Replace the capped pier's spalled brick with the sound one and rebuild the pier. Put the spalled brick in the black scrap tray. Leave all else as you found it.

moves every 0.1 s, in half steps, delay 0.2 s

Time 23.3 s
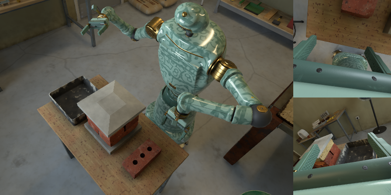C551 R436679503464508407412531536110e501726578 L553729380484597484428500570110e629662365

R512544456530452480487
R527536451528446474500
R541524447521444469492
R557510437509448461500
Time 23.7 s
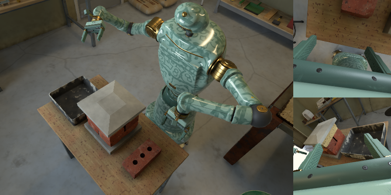C551 R437686495492527404408536518095e491714581 L553729380484597484428500570110e629662365

R566500426498458452493
R567498418495474441500
R560500413498486436493
R552510412507494434500
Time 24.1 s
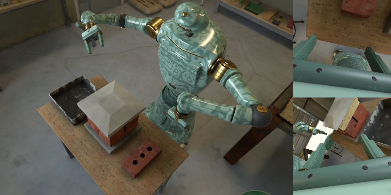C551 R449689481537529412422561487080e477699577 L553729380484597484428500570110e629662365

R544522413518496438492
R542538413533494446500
R538546418543492458497
R530542436543492474500
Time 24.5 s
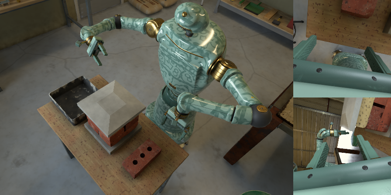C551 R460692463553512416460591488065e469699568 L553729381484597484428500570110e629662365

R519532455535494486500
R511516475520496496500
hold
hold
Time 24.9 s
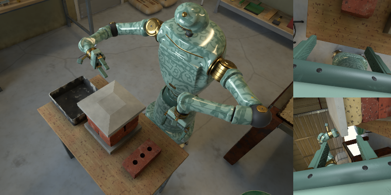C551 R465701449562523425482597515062e463703554 L553729380484597484429500570110e629662365

hold
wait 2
R501496502
hold
R503498500
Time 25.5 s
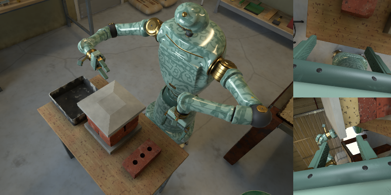C551 R466702448562525426482597518062e462703552 L553729380484597484429500570110e629662365

hold
R501500502
L500502500500498500460
L490514498500498500460
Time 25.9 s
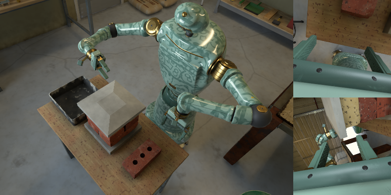C551 R466702448562525426482597518062e462703552 L553729380484597484428500570110e629662365

L479530494500500500460
L469546492500500500481e461512494
L463556490500500500492
L461558488
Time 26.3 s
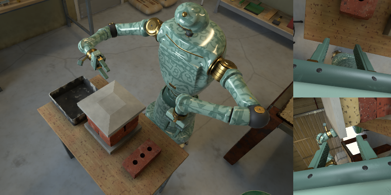C551 R466702448562525426482597518062e462703552 L551733380484597484428500569052e626664364

L461560488500498500496
L464552488
L468544487
L472530482
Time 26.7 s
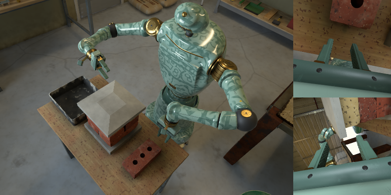C551 R466702448562525426482597518062e462703552 L542745377485598484428500569040e616669363

L475518477
L474508472
L470500468
L462496458
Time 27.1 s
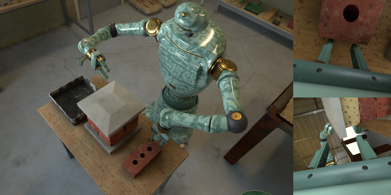C551 R466702448562525426482597518062e462703552 L536753373485598484427500569040e609673363

L460496458497500503500
L464496460
L468494465
L488484486
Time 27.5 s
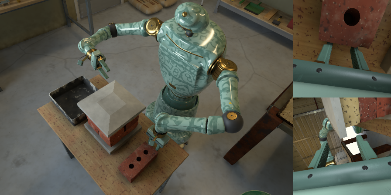C551 R466702448562525426482597518062e462703552 L530753368486598486427500569040e605674364

L507468505
L512442514502500509500e533468496
L506420513507502515500e549464496
L496420501513504525500e564484496
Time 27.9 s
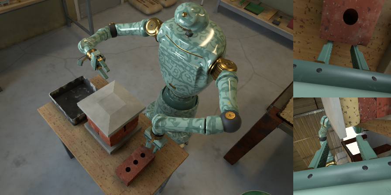C551 R466702448562525426482597518062e462703552 L528750365485598484427500569040e604673364

L488428489521508534500e576502496
L486444480526508541500
L482456476528508542500
L482462476526508543500
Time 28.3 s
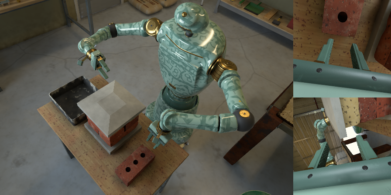C551 R466702448562525426482597518062e462703552 L527734365468594495432480570040e616669363

L484460474526508543500
L484460474526506543500
L479458476526504543500
L469458482526500541500
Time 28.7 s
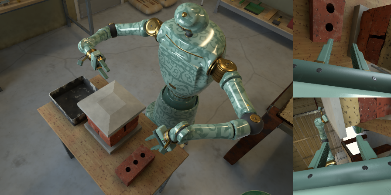C551 R466702448562525426482597518062e462703552 L524725360440578515448447567040e628676363

L455456491529494538510
L440456501532484535500
L430456507531478531508
L422456513533474527500
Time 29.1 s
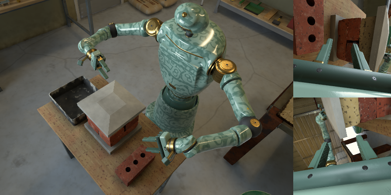C551 R466702448562525426482597518062e462703552 L517715355420552529468421553050e629684364

L420458517532472523504
L433468517525476518500
L453476513519482513500
L476488509511490507500
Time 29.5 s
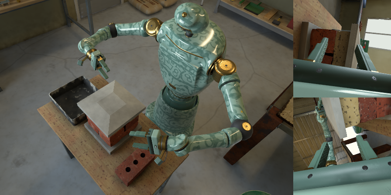C551 R466702448562525426482597518062e462703552 L501706357407528522478406527062e622690364

hold
L500498503
hold
hold
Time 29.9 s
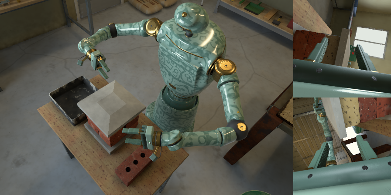C551 R466702448562525426482597518062e462703552 L495703358403521516482403516062e619690364

hold
hold
L500498503
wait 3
R509500489 L487498503
